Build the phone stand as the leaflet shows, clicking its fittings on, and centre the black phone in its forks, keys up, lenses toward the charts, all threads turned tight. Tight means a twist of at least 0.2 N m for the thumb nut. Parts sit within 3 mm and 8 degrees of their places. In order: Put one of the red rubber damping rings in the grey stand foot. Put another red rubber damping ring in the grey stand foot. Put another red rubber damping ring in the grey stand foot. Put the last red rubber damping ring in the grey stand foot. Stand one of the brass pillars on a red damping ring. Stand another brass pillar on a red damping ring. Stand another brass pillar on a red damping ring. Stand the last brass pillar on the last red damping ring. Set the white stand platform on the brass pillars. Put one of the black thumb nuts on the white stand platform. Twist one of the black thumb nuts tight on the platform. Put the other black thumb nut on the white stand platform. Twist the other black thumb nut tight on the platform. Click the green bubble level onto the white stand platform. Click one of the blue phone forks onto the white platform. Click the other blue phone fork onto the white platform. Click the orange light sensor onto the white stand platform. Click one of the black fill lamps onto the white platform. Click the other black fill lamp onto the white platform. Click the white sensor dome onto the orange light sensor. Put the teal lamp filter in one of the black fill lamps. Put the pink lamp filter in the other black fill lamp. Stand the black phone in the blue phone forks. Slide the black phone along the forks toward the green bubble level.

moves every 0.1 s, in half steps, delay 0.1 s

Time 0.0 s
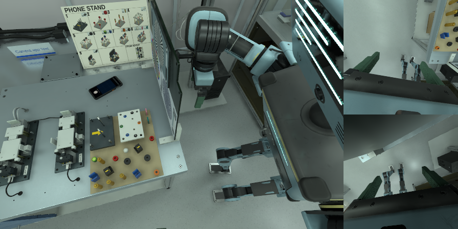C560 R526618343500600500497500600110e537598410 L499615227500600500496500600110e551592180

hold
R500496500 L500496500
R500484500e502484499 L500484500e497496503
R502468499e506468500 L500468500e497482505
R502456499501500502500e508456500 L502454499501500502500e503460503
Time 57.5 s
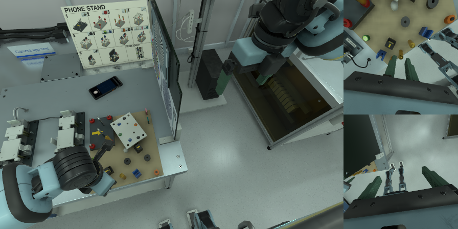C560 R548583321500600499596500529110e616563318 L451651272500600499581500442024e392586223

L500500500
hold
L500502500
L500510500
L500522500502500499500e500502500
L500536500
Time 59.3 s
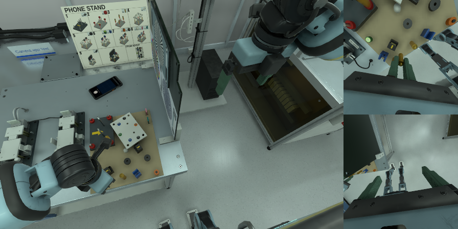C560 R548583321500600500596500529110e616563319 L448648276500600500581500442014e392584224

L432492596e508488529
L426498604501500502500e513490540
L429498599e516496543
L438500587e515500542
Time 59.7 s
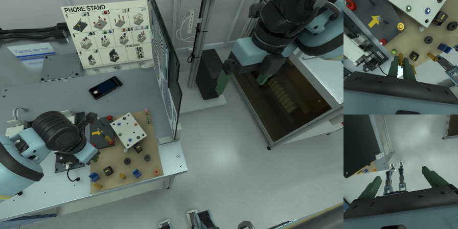C560 R547583322500600499596500529110e616563318 L433647297500600499581500442014e395583231

L456500561
L477500531
L492498510
hold
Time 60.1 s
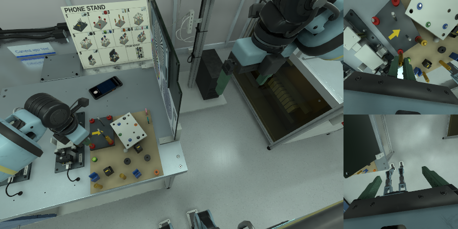C560 R547583322500600500596500529110e616563319 L427647305499600500581500442014e396583236

hold
hold
L500504500
L498508501498500499500
L498514501
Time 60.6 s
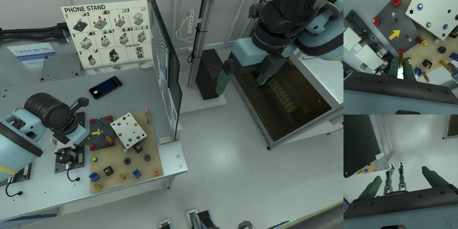C560 R547583321500600499596500529110e616563319 L427647306499600500581500442014e396583236

L500518500
L500522500
L500522500
L500516500
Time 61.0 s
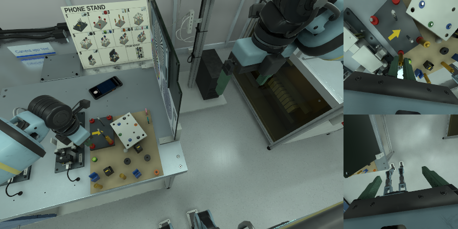C560 R547583321500600499596500529110e616563319 L426652305500600499581499442014e397585236

L500510500
hold
hold
hold
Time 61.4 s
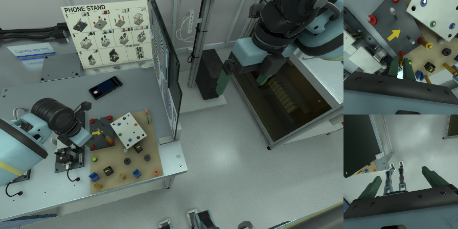C560 R548583321500600499596500529110e616563319 L426653305500600499581499442014e397585236

L500502500500500500515
L500502500500500500507
hold
hold
L500500500
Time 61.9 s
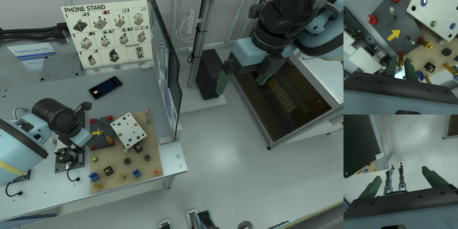C560 R548583321500600499596500529110e616563319 L427653306500600499581499442021e397585236

hold
L500490500
L500474500
L503458497500500500503
L509452494
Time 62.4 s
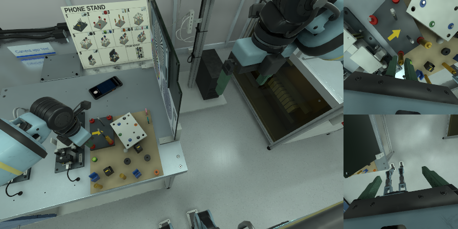C560 R547583322500600499596500529110e616563319 L426650306500600499581500442021e396584236

L529460476
L560480451
L583498431e494496485
L595502421500500500500
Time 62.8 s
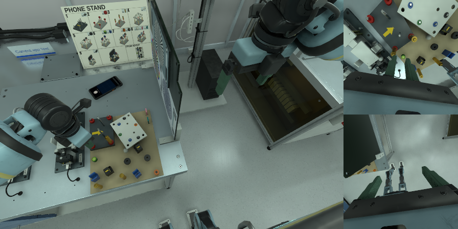C560 R547583322500600499596500529110e616563319 L436643298500600499581500442024e395582233

L598500418
L597502419
L580510434
L553528457
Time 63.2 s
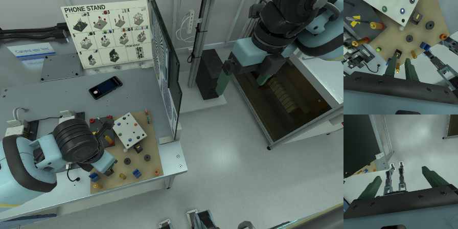C560 R548583321500600499596500529110e616563318 L456643281499600500581500442024e396584234

L527536478499500498500
L510534491
L501524498
hold
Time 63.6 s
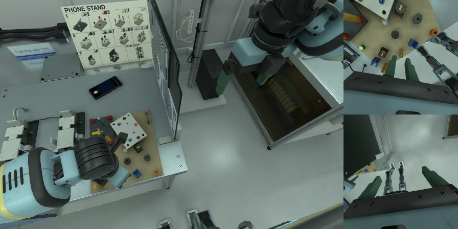C560 R547583322500600499596500529110e616563318 L461650277500600500581500442024e397588235

hold
hold
hold
L501506502
L501516502
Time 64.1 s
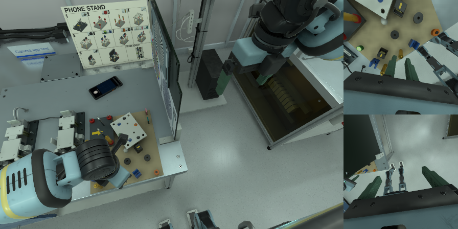C560 R547583321500600499596500529110e616563318 L461651277500600500581500442024e397589235

L500530500e503508503
L500540500e502512501
L501534502
L500522500502500501485
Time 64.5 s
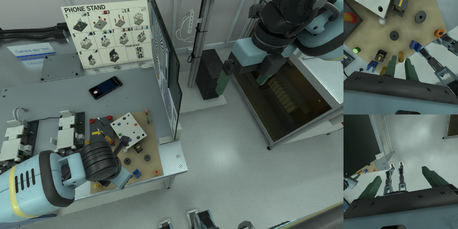C560 R548583322500600499596500529110e616563319 L461658277500600499581500442024e398591235

hold
L502504499500500500500
L500500500
L500498500
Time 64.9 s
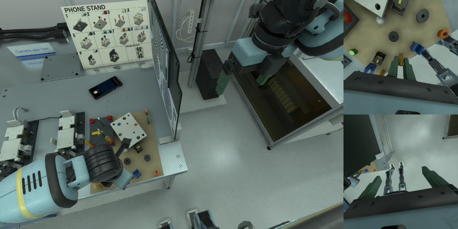C560 R547583321500600500596500529110e616563318 L461659277500600500581500442014e398592235

L500484500500500500494
L500464500
L499426502
L495398512
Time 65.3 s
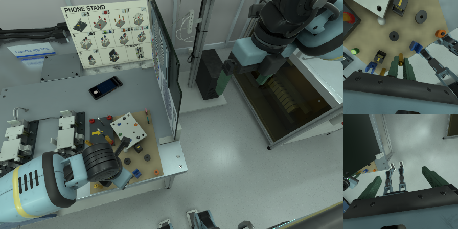C560 R547583321500600499596500529110e616563319 L461654277500600500581500442014e397588235

L484406541
L470432576e507460527
L459464604e515474535
L454488617e521490542
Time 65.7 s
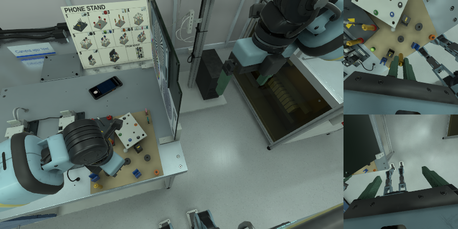C560 R548583321500600500596500529110e616563318 L457636289500600500581500442014e398580240

L453500620e527498549
L452500622e533498553
L450498623e540496558
L451502620e547496562
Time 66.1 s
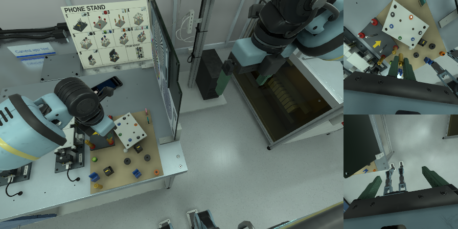C560 R547583321500600500596500529110e616563319 L446636314500600499581499442014e406580252

L455506611e554498562
L463514596
L477538562
L489562528
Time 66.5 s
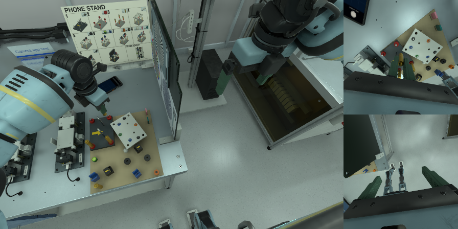C560 R547583322500600500596500529110e616563318 L438638336500600499581499442014e417581263

L494552508
L498530501
hold
hold
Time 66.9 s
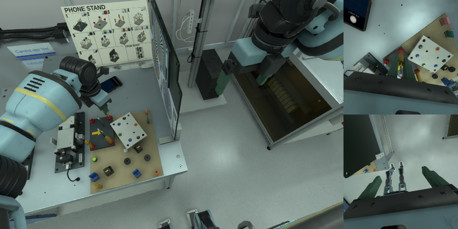C560 R547583321500600500596500529110e616563318 L437647338500600500581500442014e418584264

L500500500
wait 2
L500502500
L501506502498500501500
L501514502
